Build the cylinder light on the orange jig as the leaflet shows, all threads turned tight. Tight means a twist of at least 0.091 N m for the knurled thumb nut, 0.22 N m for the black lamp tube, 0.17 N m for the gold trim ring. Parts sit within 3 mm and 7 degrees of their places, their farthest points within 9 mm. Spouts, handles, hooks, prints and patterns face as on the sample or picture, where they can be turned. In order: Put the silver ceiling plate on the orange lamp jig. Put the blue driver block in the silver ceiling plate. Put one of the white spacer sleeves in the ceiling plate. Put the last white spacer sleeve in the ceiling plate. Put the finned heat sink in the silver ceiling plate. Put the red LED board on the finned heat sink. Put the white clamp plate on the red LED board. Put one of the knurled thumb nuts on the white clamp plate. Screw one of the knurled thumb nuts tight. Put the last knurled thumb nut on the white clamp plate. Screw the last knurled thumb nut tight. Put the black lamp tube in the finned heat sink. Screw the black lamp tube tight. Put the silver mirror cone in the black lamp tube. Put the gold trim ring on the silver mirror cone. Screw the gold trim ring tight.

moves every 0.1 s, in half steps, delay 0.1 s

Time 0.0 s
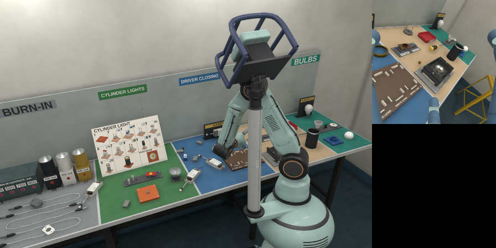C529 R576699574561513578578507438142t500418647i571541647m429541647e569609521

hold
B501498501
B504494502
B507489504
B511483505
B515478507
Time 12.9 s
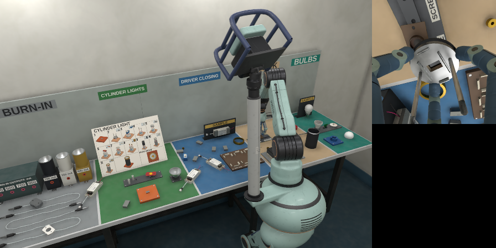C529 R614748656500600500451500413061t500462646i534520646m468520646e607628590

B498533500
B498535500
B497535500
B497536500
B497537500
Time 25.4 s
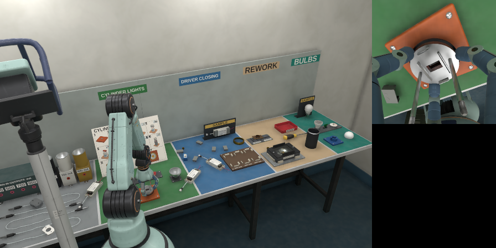C529 R436760538500600500576500434061t500462646i534520646m468520646e431616505

hold
hold
hold
R500506500
R500510500
R500508500
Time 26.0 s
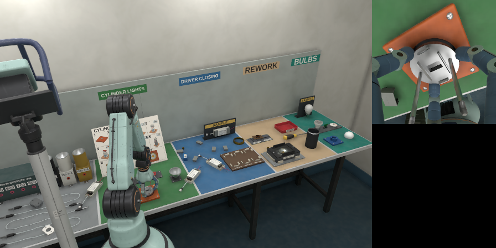C529 R436762538500600500576500435061t500462646i534520646m467520646e431618507

Rt501513497i484489495m514492496
Rt500504499i494496499m505497499
Rt500499500i501500500m499501500
Rt500497500i503502500m497502500
Rt500495500i504502500m496502500
Rt500490500i509505500m491505500
Ri506503500m493504500
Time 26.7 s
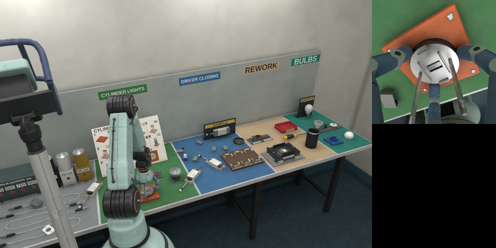C529 R436762538500600500576500435069t500458646i537522646m464521646e431618507

Rt500495500m495502500
hold
hold
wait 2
R500478500
R500454500
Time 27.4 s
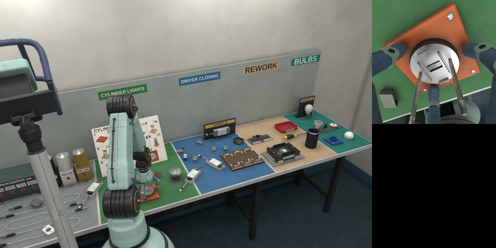C529 R436762538500600500576500435082t500451646i542525646m458524646e431617506

R500428500
R503412501
R511408512
R522420529t500506500i495497500m505497500
R539448554497496499500t500512500i490494500m511494500
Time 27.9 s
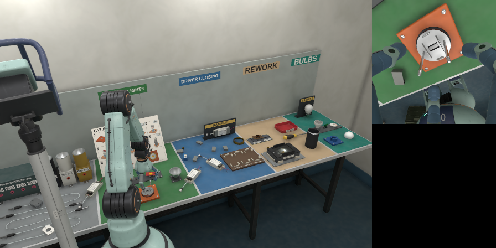C529 R438741540500600501576501435082t500451646i542525646m458524646e431605489

R554478574499494498500t500512500i490494500
R560494586500494500500t500512500i490494500m510494500
R563500587500494500500t500503500i497498500m503498500
R561504583500494500500t500508498i490494497m510494497
R560508582502494499500t500502500i498499500m502499500
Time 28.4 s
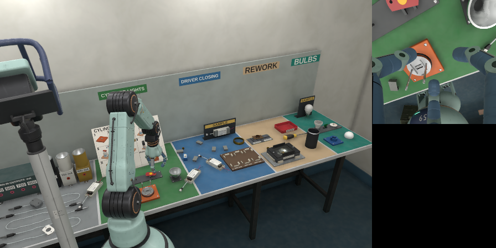C529 R453736561500600499579500439054t500466647i531518646m470517646e438613501

R561510583502494499500t500508498i491495498m509495498
R561514583502494499500t500498501i502501502m498501502
R558516583502492499500t500504499i494496499m506497499
R561520583501492497500t500497501i503501501m496502501
R560524582501494497500m497502501
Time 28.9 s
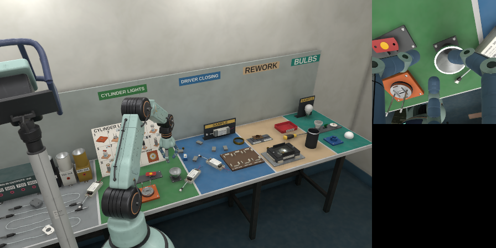C529 R471740586500600499583500445040t500471646i524514646m476514645e447630517

R557528581502494499500
R557532581502494499500
R556538579502494499500
R549542569502494499500
R540542556502494499500
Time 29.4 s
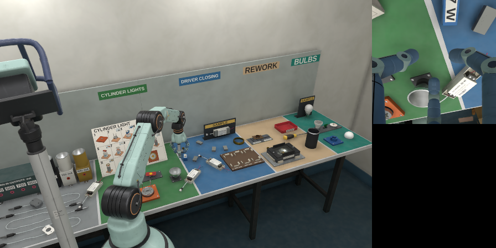C529 R485748605500600499586499449047t500468646i527515646m472516647e457657530

R526538538
R516532523502498499500
R507520510
R502506504
hold
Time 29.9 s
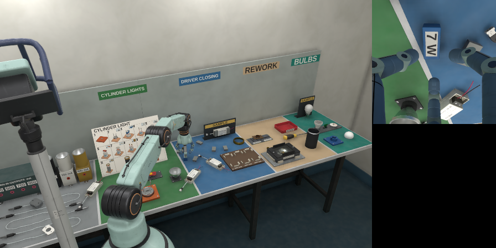C529 R490756612500600499587499451047t500468646i527515646m472516647e460672533

hold
R495508491
R493520481501504502500
R493526486
R497528495
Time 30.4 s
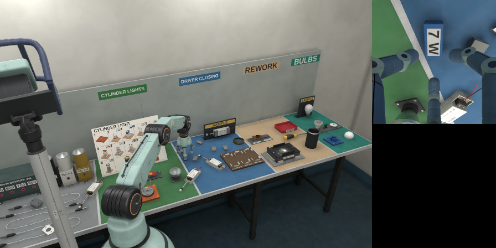C529 R489759609500600500586500450047t500468646i527515646m472516647e460668532

R500530500
R500524500
R500512500
hold
hold
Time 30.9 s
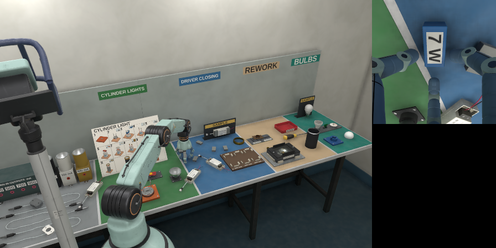C529 R489764609500600500586500450047t500468646i527515646m472516647e460671533

Rt500504500i496498500m504497500
hold
Rt500504500m505497500
Rt500504500i496498500m505498500
Rt500504500i496498500m505498500
Rt500504500m505497500
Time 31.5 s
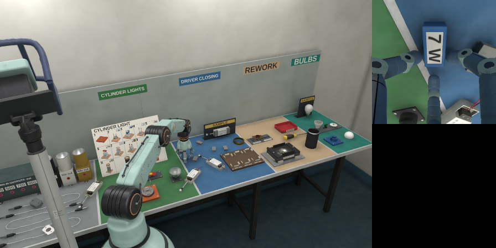C529 R489764609500600500586500450035t500475646i522513646m479513647e460671533

Rt500504500i496498500m505497500
Rt500504501m505497500
Rt500502500i499499500m505497499
Rt500499500i501500500m505497500
Rm504497500
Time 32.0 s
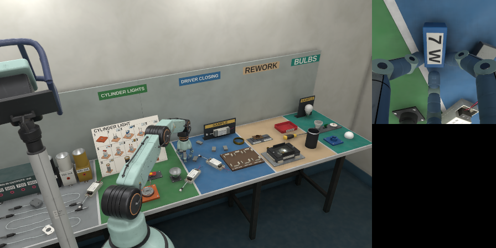C529 R489764609500600500586500450026t500477647i520512647m486508646e460671533

Rm504498500
Rm505497500
Rm505497500
Rm505497500
Rm505497500
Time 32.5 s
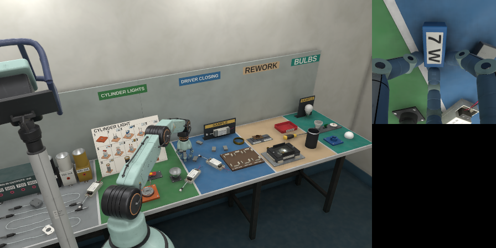C529 R489764609500600500586500450022t500476647i521512647m492505647e460671533

Rt500501500i499499500m501499500
Rt500508498i491495497m508496495
Rt500514494i483490492m514492489
Rt500517492i479488488m518489485
Ri481487489m516491488
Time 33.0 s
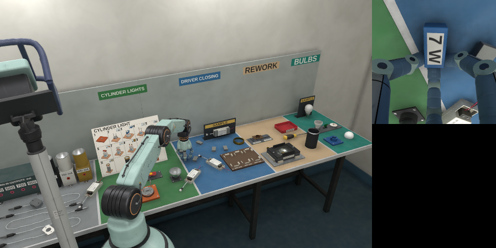C529 R489764609500600500586500450014t500480646i518512646m497502644e460671533

Rt500512495i485489492m512493492
Rt500510496i488490494m509495494
hold
hold
R500490500i488489493
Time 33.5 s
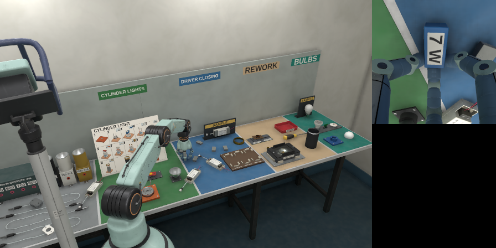C529 R489764609500600500586500450014t500480646i518512646m497502644e460671533

R497478499500498500500
R493464490500490500500
R485452483499480498500
R474442471499456498500
R466442459498432501500i488489493m509495494
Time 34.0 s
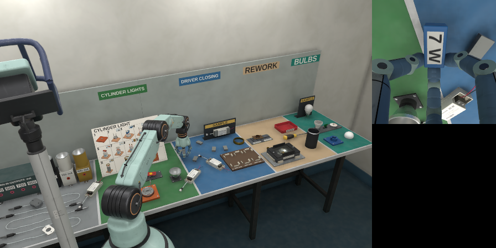C529 R485752604500600500596500473014t500479646i518511646m497502644e457658530

R457442448498412501500t500511495i487488493
R450446442498398501500t500513494i485487491m511494493
R446450438498394501500t500515493i483486490m513493491
R445456436496394502500i482486489m514493491
R444462434496392502500
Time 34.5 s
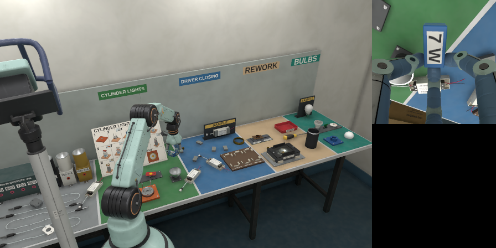C529 R472740590500600500584500555014t500479646i518511646m498501644e448632519

R439466430496388502500m513493491
R438472428496390502500
R438478428496392502500
R437484429496390502500
R437488429498390501500
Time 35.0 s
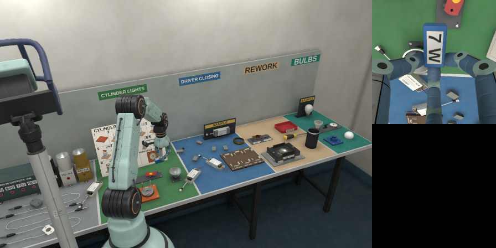C529 R454733569500600499485501599014t500479646i518511646m498501644e438616504

R438494428497392504500t500516492i482485488
R437500426497392504500
R438508428496392502500
R440516432496394502500
R452540446497408504500
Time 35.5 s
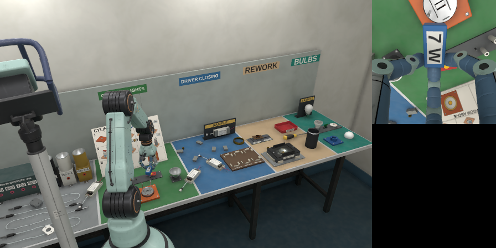C529 R439734551500600498412501548013t500480646i518511646m498501644e431607493

R465562462499426503500
R483574480498458501500m512493492
R495574494
R500560500501498502500
R501540502
